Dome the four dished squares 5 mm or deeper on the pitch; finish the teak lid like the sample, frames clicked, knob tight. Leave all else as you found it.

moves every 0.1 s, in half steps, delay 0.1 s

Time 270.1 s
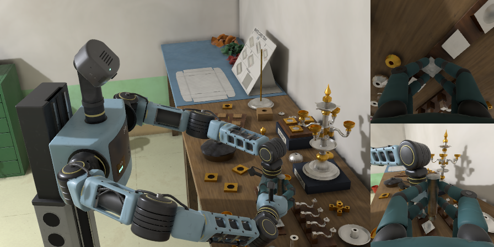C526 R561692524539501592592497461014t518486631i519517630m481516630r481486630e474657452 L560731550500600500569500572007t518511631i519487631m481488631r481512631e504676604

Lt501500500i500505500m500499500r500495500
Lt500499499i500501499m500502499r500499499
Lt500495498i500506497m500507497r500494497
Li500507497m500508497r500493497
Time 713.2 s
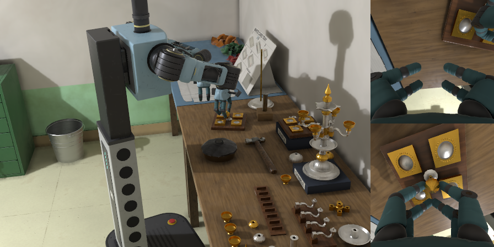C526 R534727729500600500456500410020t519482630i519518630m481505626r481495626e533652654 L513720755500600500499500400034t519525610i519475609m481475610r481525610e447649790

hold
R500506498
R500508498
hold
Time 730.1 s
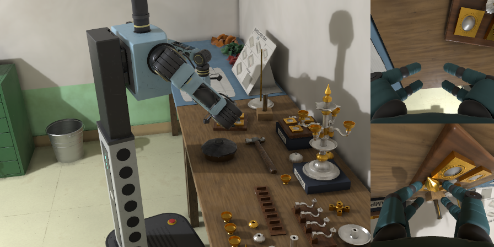C526 R543727712560570539460484590036t518474631i519526631m481526632r481474632e529675618 L513720755500600500499500400034t519525610i519475609m481475610r481525610e447649790

hold
Rt500512500i500488500m500488500r500512500
hold
Rt500503500i500497500m500497499r500503499
Rt500507496i500488495m500489495r500511495
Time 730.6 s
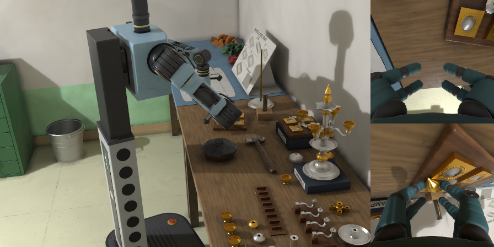C526 R543727712560570539460484590024t518481632i519521632m481519632r481481632e529675618 L513720755500600500499500400034t519525610i519475609m481475610r481525610e447649790

Rt500516492i500473487m500477488r500523488
Rt500525487i500463478m500466479r500534479
Ri500464479m500474483r500526483
Rt501519492i500471486m500484491r500516491
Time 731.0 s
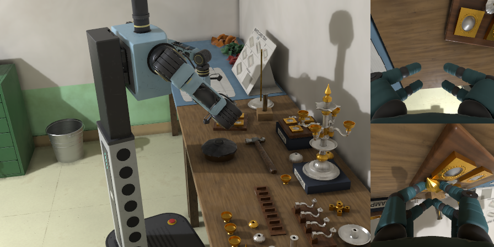C526 R543727712560570539460484590019t518482630i519518630m481505626r481495626e529675618 L513720755500600500499500400034t519525610i519475609m481475610r481525610e447649790

Rt501513496i500480492m500492497r500508497
Rt500511497i500483494m500495499r500505499
Rt500514495i500479491m500491496r500509496
Rt500511497i500483494m500494498r500506498
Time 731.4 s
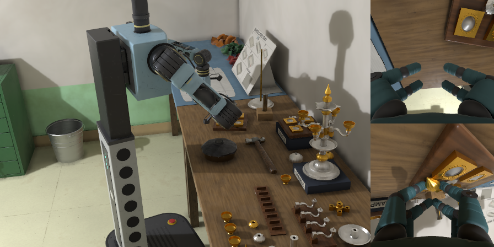C526 R543727712560570539460484590020t519482630i519518630m481506627r481494627e529675618 L513720755500600500499500400034t519525610i519475609m481475610r481525610e447649790

hold
hold
Rm500494497r500506497
hold
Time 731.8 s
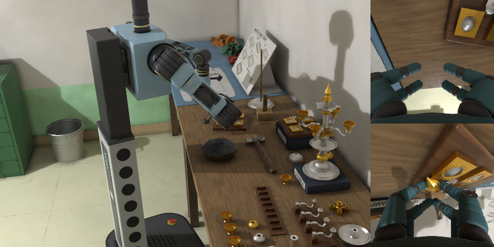C526 R543727712560570539460484590020t518482631i519518630m481506627r481494627e529675618 L513720755500600500499500400034t519525610i519475609m481475610r481525610e447649790

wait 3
R498500500
hold
hold
R498500500t500513495i500481492m500492496r500508496
Rt500516494i500477490m500489494r500511494
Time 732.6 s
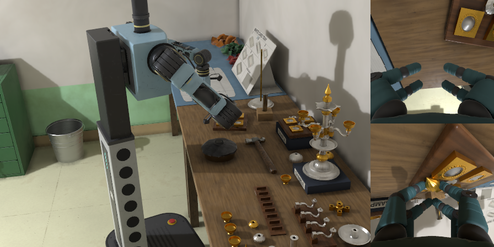C526 R543727712560570539460485590020t518482631i519518630m481506627r481494627e529675618 L513720755500600500499500400034t519525610i519475609m481475610r481525610e447649790

Rt500518492i500474487m500485491r500515491
Rt500521491i500470485m500482489r500518489
Rt500523489i500467482m500479487r500521487
Rt500525488i500464479m500477484r500523484
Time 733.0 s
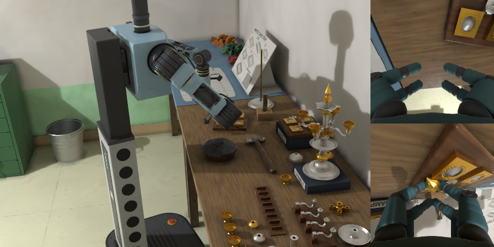C526 R543727712560570539460485590019t518482630i519518630m481505627r481495627e529675618 L513720755500600500499500400034t519525610i519475609m481475610r481525610e447649790

R498496500
R498494500
R498490500
R498486500
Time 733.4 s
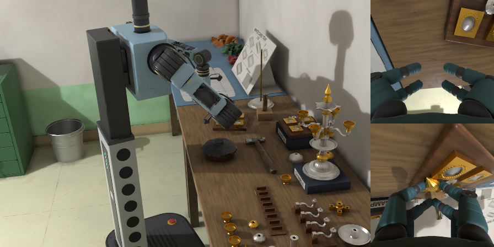C526 R543727712560570539460485590019t518483630i519517630m481505627r481495627e529675618 L513720755500600500499500400034t519525610i519475609m481475610r481525610e447649790

R498482498
R498480498
R498478498
R500482498
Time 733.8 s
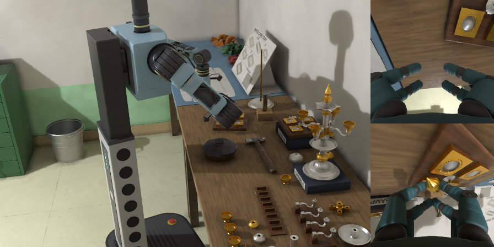C526 R543724713560570539460484590019t518483630i519518630m481505627r481495627e529674618 L513720755500600500499500400034t519525610i519475609m481475610r481525610e447649790

R500488498
hold
hold
R498498498
hold
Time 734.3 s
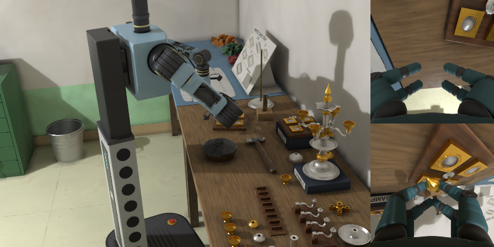C526 R543722713560570539460484590019t518483630i519518630m481505627r481495627e530674618 L513720755500600500499500400034t519525610i519475609m481475610r481525610e447649790

R496494497
R491474495497498506500
R481452489492498511500
R461438476480496525500e522476503
R440440465470492538500e521476509
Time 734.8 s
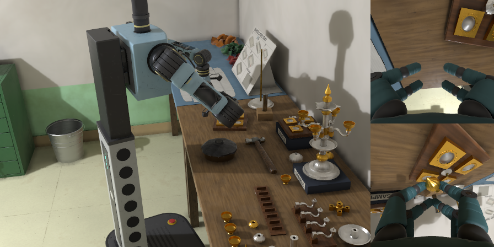C526 R542719712558572538460485590019t518483630i519518630m481505627r481495627e531673618 L513720755500600500499500400034t519525610i519475609m481475610r481525610e447649790

R421456457463490547500e514484514
R412476453460490553500e504496517
R412500453460490555500e495506520
R417522456460490555500
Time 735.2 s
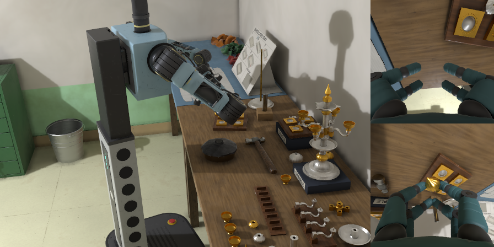C526 R528711705533591523458492590019t518483630i519518630m481505627r481495627e533670619 L513720755500600500499500400034t519525610i519475609m481475610r481525610e447649790

R432546464460490553500
R445564472460490551500
R462566481468492544500
R474556486475494533500
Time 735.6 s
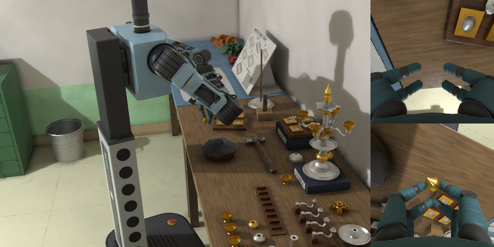C526 R517719699504600502454500589019t518483630i519518630m481505627r481495627e531673622 L513720755500600500499500400034t519525610i519475609m481475610r481525610e447649790

R485534490487496520500
R493514493495498509500
R497502495
hold
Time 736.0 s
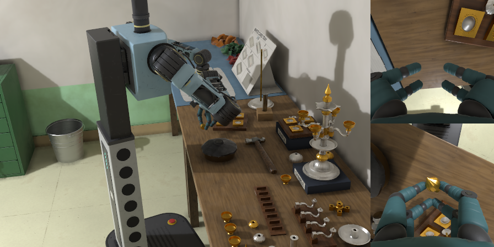C526 R514725697492599494452502588019t518483630i519518630m481505627r481495627e529674625 L513720755500600500499500400034t519525610i519475609m481475610r481525610e447649790

hold
R500520500
R500540500500502500500
R500552498
R499548496
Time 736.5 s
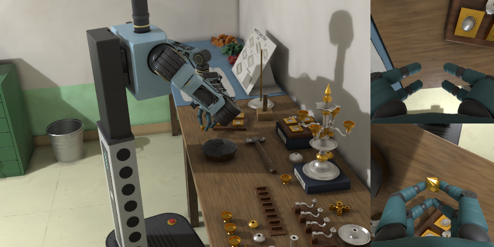C526 R514728697492599494452502588019t518483630i519518630m481505627r481495627e528675625 L513720755500600500499500400034t519525610i519475609m481475610r481525610e447649790

R498530498
R498514498
hold
hold
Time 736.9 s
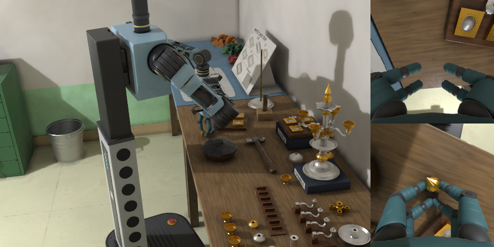C526 R514734697492599493453502588019t518483630i519518630m481505627r481495627e527676625 L513720755500600500499500400034t519525610i519475609m481475610r481525610e447649790

hold
R500500498
R500502498
R500504498
R498504498
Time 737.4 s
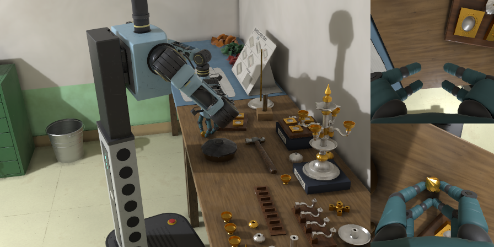C526 R514735697492599494453502588019t518483630i519518630m481505627r481495627e527676625 L513720755500600500499500400034t519525610i519475609m481475610r481525610e447649790

hold
R498498498
hold
hold
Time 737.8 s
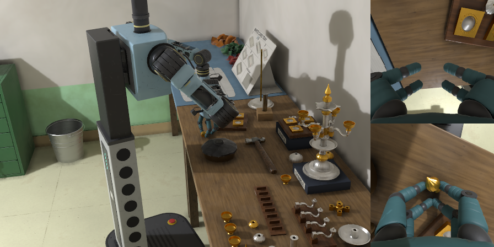C526 R514735697492599494453502588019t518483630i519518630m481505627r481495627e527676625 L513720755500600500499500400034t519525610i519475609m481475610r481525610e447649790

Rt501524488i499464478
hold
hold
Rt500518492i499471485m500482489r500518489
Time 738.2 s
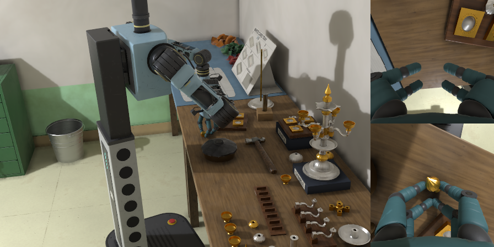C526 R514735697492599494453502588019t519483630i519518630m481505627r481495627e527676625 L513720755500600500499500400034t519525610i519475609m481475610r481525610e447649790

Rt500506498i500490496m500494497r500506497
Rt500499500i500501500m500501500r500499500
Rt500497500i500503500m500503500r500497500
Rt500495500i500505500m500505500r500495500
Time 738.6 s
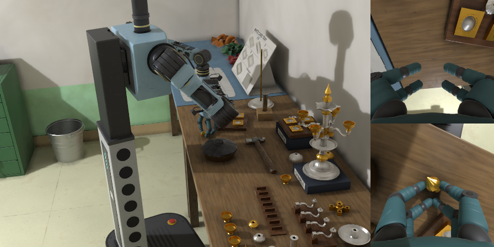C526 R514735697492599494453502588022t519481630i519520630m481507627r481493627e527676625 L513720755500600500499500400034t519525610i519475609m481475610r481525610e447649790

Rt500491500i500509500m500515502r500485502
Rm500516503r500484503
Rt500497500i500504500m500514503r500486503
Rm500509502r500491502
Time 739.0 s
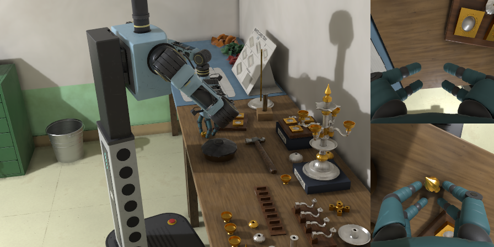C526 R514735697492599494453502588039t519472630i519527631m481520629r481480629e527676625 L513720755500600500499500400034t519525610i519475609m481475610r481525610e447649790

hold
Rt500500501m500505502r500497501
hold
Rm500505501
Rm500505501
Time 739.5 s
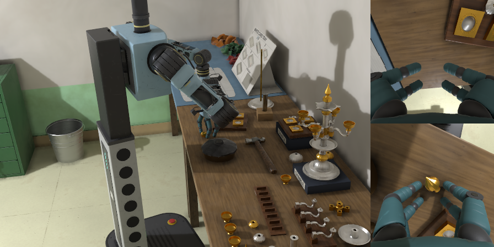C526 R514734697492599494453501588039t519473631i519528631m481526631r481473631e527676624 L513720755500600500499500400034t519525610i519475609m481475610r481525610e447649790

Rm500505501
Rm500505501
hold
R498500500503494494500m500505501
R496498499510486485500m500505501
R492494499518476476500
R490490499522472471500
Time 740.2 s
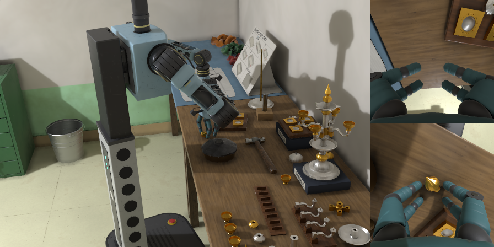C526 R514734697497600497449501586039t519473631i519528631m481529632r481473631e527676624 L513720755500600500499500400034t519525610i519475609m481475610r481525610e447649790

R488488498523470469500m500498500
R490488497525468469500m500497499
R490490497526468471500
R490492497526468473500
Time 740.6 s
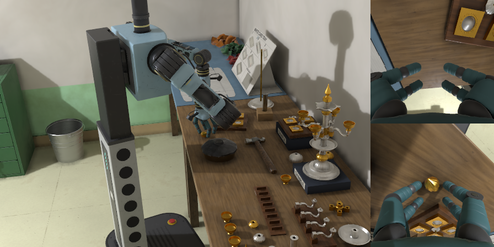C526 R513733698514598511434501575039t519473631i519528631m481529631r481473631e528676619 L513720755500600500499500400034t519525610i519475609m481475610r481525610e447649790

R491494495528470474500m500499500
R491494495530470474500
R491494493530470476500
R491496493531470478500
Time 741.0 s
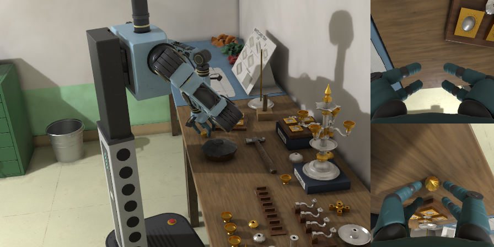C526 R512732698525592531422500562039t519473631i519528631m481527631r481473631e529674612 L513720755500600500499500400034t519525610i519475609m481475610r481525610e447649790

R493498493531470480500
R493500493533472480500
R493500493535478481500
R493502491537486479500
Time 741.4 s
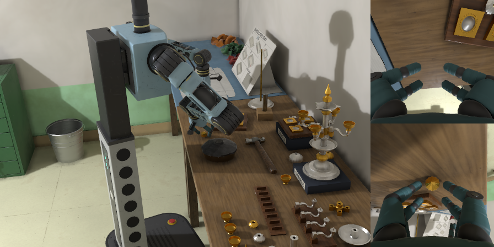C526 R511731697529581551412500548039t519473631i519528631m481527631r481473631e529673603 L513720755500600500499500400034t519525610i519475609m481475610r481525610e447649790

R493502489537492481500
R495502489535496481500
R495500491528498486500
hold
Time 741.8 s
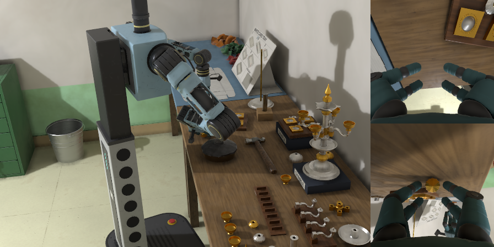C526 R510731696534565568410501544039t519473631i519528631m481527631r481473631e525673594 L513720755500600500499500400034t519525610i519475609m481475610r481525610e447649790

hold
hold
hold
Rt500507500i500495501m500494500r500506500
Rt500513500i500489501m500488500r500512500
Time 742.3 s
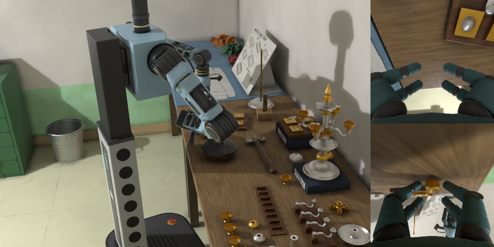C526 R510731696535561571410501544039t519473631i519528631m481527631r481473631e523673592 L513720755500600500499500400034t519525610i519475609m481475610r481525610e447649790

Ri500489501m500488500r500512500
Rt500506500i500495500m500494500r500505500
Rt500503499i500497499
Rt500512495i500482493m500487494r500513494
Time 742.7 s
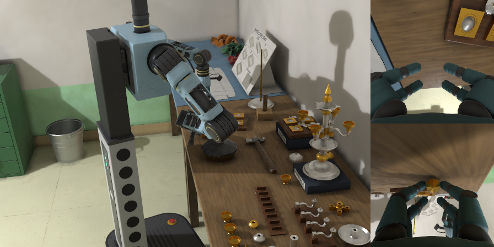C526 R510731696535561571410501544024t519482632i519522632m481516631r481484631e523673592 L513720755500600500499500400034t519525610i519475609m481475610r481525610e447649790

Rt500520491i500470486m500475487r500526487
R498500500t500523488i500464481m500471483r500529483
Rt500522489m500480488r500520488
Rt500522490r500518489
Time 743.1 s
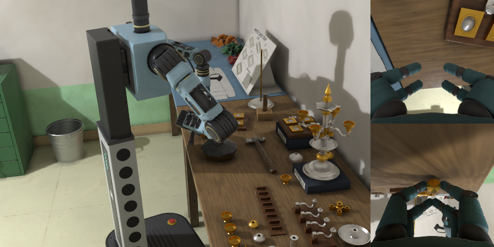C526 R510731696535561571410501544020t519484631i519521632m481505626r481495626e523673592 L513720755500600500499500400034t519525610i519475609m481475610r481525610e447649790

Rt500522490i500464481r500519489
Ri500463480m500480488r500520488
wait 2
R502496502489500507500
R503492505474500512500i500464481m500481489r500519489
R505490507463500519500
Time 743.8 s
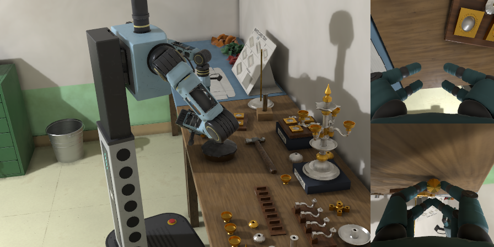C526 R510731696534564569410500544020t519484631i519521632m481505627r481495627e523673592 L513720755500600500499500400034t519525610i519475609m481475610r481525610e447649790

R503490508456500522500
R503492508456500522500e543482565
R501494508454498522500t500521491i500465482m500482489r500518489
R503496508454500522500
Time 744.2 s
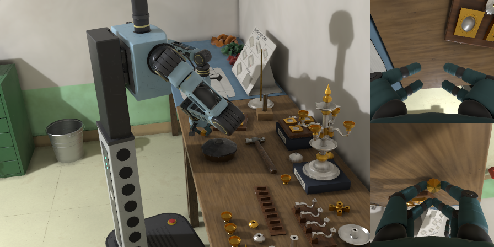C526 R511730697525582552410500544020t519484630i519521632m481505627r481495627e529671600 L513720755500600500499500400034t519525610i519475609m481475610r481525610e447649790

R503496508454500522500
R503498507454500522500
R501500506454500522500t500520491i500466483m500483490r500517490
R501504506456500522500r500516490
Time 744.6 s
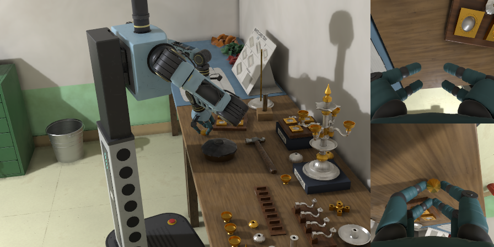C526 R511730698514595528410500544021t519484631i519521632m481505627r481495627e534669612 L513720755500600500499500400034t519525610i519475609m481475610r481525610e447649790

R501506506456500522500i500467483
R503508507456500522500t500520492m500484491
R503508507456500522500
R501508504459500520500
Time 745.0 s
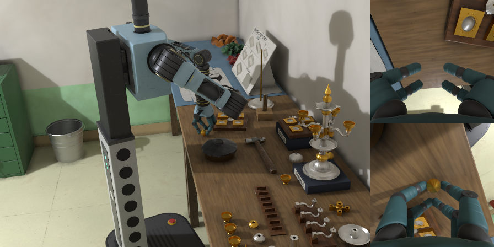C526 R511732699502600503410500544021t519484631i519521632m481506627r481495627e535668624 L513720755500600500499500400034t519525610i519475609m481475610r481525610e447649790

R500508502463500519500
R498504500474500512500
R500502500t500519492i500468485m500485492r500515492
hold
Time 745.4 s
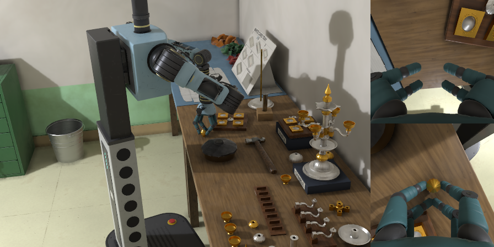C526 R511733699491598482410500544021t519484631i519521631m481506627r481495627e533668634 L513720755500600500499500400034t519525610i519475609m481475610r481525610e447649790

hold
Rt500518492i500469485m500486492r500514492
hold
R498500498t500518493i500470486
hold
R498502498
R498504498
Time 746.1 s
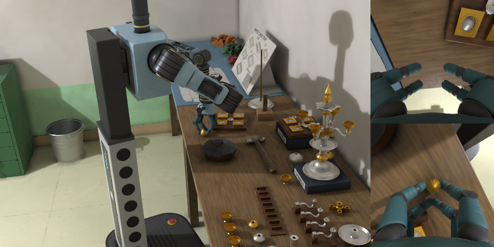C526 R511734699491598482410500544021t519484631i519521631m481506627r481495627e533668635 L513720755500600500499500400034t519525610i519475609m481475610r481525610e447649790

hold
hold
R498498498t500517493m500487493r500513493
hold
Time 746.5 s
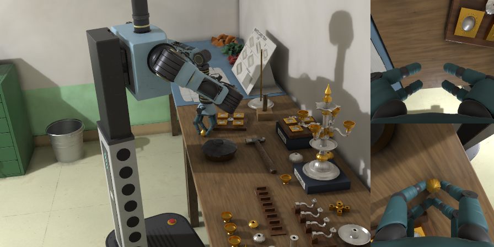C526 R511734699491598482410500544021t519484631i519521631m481506627r481495627e532668636 L513720755500600500499500400034t519525610i519475609m481475610r481525610e447649790

hold
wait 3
R500500498t500510497i500483494m500493496r500507496
Rt500501500i500498500m500499500r500501500
Rt500498500i500502500m500502500r500498500
